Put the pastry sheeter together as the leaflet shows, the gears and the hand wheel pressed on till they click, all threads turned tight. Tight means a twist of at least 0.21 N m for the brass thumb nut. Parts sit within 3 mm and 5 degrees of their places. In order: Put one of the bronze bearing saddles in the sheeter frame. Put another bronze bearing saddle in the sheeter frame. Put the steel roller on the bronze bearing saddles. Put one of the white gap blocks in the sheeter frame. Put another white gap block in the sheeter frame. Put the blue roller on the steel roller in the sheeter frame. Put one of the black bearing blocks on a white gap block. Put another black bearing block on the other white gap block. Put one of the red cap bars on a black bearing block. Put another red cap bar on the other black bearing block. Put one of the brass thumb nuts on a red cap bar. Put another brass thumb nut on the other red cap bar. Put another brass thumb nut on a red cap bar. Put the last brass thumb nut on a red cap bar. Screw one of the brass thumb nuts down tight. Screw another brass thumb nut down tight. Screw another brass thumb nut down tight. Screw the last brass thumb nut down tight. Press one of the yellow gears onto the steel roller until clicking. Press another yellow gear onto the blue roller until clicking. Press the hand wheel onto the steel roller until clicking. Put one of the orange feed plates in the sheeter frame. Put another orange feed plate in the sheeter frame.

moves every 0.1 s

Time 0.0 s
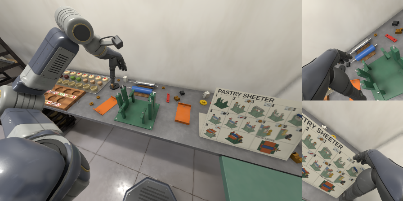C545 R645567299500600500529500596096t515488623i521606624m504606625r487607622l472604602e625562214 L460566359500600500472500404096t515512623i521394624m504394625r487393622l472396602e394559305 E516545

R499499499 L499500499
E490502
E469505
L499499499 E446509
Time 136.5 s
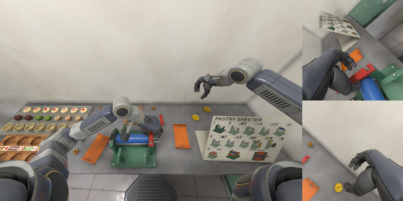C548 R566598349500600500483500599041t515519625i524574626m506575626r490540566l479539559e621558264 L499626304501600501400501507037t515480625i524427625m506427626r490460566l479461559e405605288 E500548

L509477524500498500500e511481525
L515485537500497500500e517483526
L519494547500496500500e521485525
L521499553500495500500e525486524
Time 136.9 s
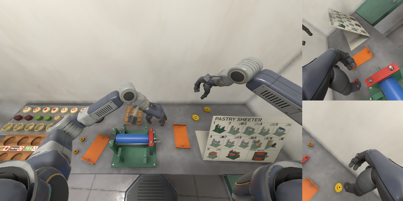C548 R566598349500600500483500599041t515519625i524574626m506575626r490540566l479539559e621558264 L504620317500600500400500503037t515480625i524427625m506427626r490460566l479461559e412597299 E500548

L522502556500494499500e528486522
L522510555501494499500e530489519
L521519552501495500500
L517534544501496500500
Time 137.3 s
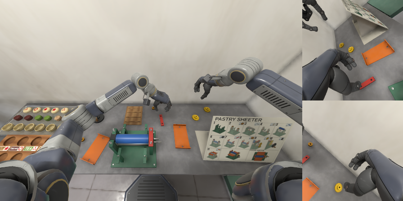C548 R566598349500600500483500599041t515519625i524574626m506575626r490540566l479539559e621558264 L515624344500600499400500494037t515480625i524427625m506427626r490460566l479461559e425592307 E500548

L512547534501497500500
L506555520501498500500
L502557509e511519491
L500552502e508517491
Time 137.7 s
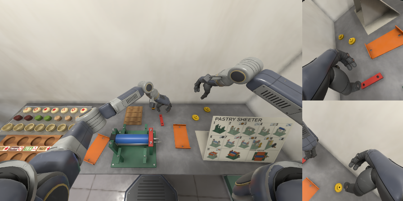C548 R566598349500600500483500599041t515519625i524574626m506575626r490540566l479539559e621558264 L519643354500600499400500491037t515480625i524427625m506427626r490460566l479461559e433598306 E500548

L499544499e507515492
L499534498
L499524499
L499512499
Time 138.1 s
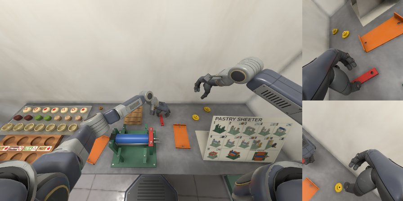C548 R566597349500600500483500599041t515519625i524574626m506575626r490540566l479539559e621558264 L519662354500600500400500491037t515480625i524427625m506427626r490460566l479461559e436603303 E500548

hold
hold
hold
hold
L499507499
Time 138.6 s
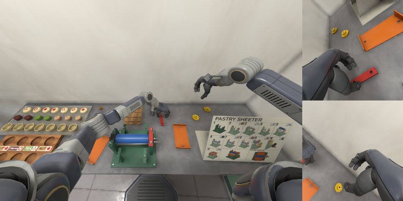C548 R566597349500600500483500599041t515519625i524574626m506575626r490540566l479539559e621558264 L519662354500600500400500491037t515480625i524427625m506427626r490460566l479461559e436604303 E500548

L499515499501499500500
L499521498
L498521498
L498518498
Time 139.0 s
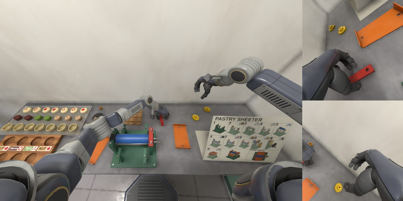C548 R566597349500600500483500599041t515519625i524574626m506575626r490540566l479539559e621558264 L519671354500600501400500490037t515480625i524427625m506427626r490460566l479461559e438607301 E500548

L499514499
L499507499
hold
hold
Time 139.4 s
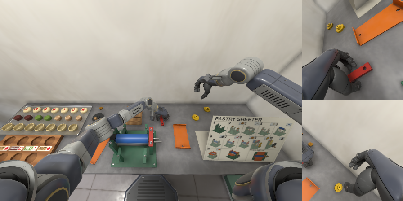C548 R566597349500600500483500599041t515519625i524574626m506575626r490540566l479539559e621558264 L519674354500600501400500490038t515480625i524427625m506427626r490460566l479461559e440608301 E500548

hold
Lt500491500i500508500m500509500
Lt500488500i500512500m500512500
Lt500487500i500512500m500513500
L499503499t500486500i500511500m500506500
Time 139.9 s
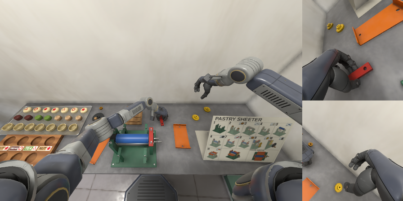C548 R566597349500600500483500599041t515519625i524574626m506575626r490540566l479539559e621558265 L519674355500600501400500490021t515474625i524437626m506437626r490460566l479461559e440608301 E500548

Lt500493499i500505500m500506499
Lt500492497i499502499m500504498
Lt501481494i498507497m500508496r500499498l500499498
Lt503471489i497511495m499512494r500500497l501500497
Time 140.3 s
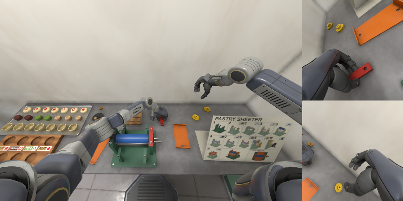C548 R566597349500600500483500599041t515519625i524574626m506575626r490540566l479539559e621558265 L519674355500600501400500490017t515472625i524440625m506440625r490460565l479461558e440607301 E500548

L499497498t503469488i498513495m499512494
L499488498t503469488i498514495m499514494r500500497l501500497
L499474498r500500497e490492505
L497463497l500500498e487488507
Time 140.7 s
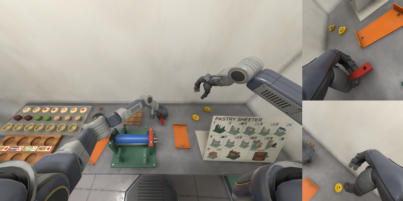C548 R566597349500600499483500599041t515519625i524574626m506575626r490540566l479539559e621558264 L519667354500600501400500491016t515471624i524439625m506440626r490460561l479461555e437606301 E500548

L493455494t502471489r500500497l500500498e482488505
L486450490e477488503
L477450484m500515493r500499497l500499498e470491499
L468455477499501500500e465495493
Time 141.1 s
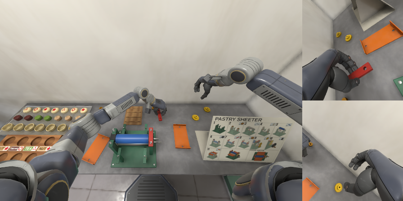C548 R566598349500600500483500599041t515519625i524574626m506575626r490540566l479539559e621558264 L512646349500600501400500491016t515471624i524440625m506440626r490460558l479460553e426602302 E500548

L461464471499502500500e462499485
L455472467499502500500r500499498l500499499e461503478
L452478465499502500500e461506472
L451482465499503500500e463506468
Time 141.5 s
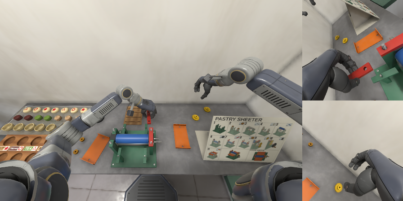C548 R566597349500600500483500599041t515519625i524574626m506575626r490540566l479539559e621558264 L492634335501600501400501493016t515471624i524440625m507440626r490459556l478459552e409603293 E500548

L451483465499503500500r499498499l500499499e466505465
L451483464e469504463
L451483464499502501500e472503461
L451483464499503501500e475501460
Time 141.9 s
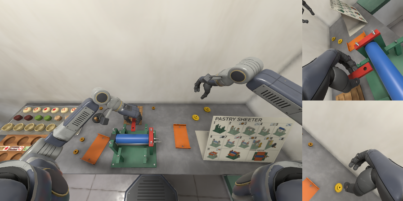C548 R566598349500600500483500599041t515519625i524574626m506575626r490540566l479539559e621558264 L474628322500600501400501496016t515471624i524440625m507440626r490457556l478458551e395605276 E500548

L453483465499503500500e479500459
L455484467e483500460
L459486471499502500500e486499464
L465489475e490498469
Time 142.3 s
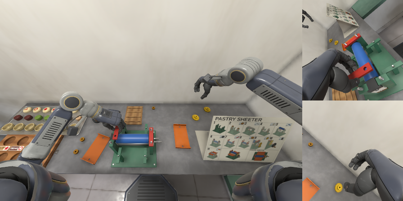C548 R566597349500600500483500599041t515519625i524574626m506575626r490540566l479539559e622558264 L453621308501600501400501499016t515471624i524440625m507440626r490457556l478458551e387606258 E500548

L474497481499502500500
L485508489
L494511495t504471489
L498506498
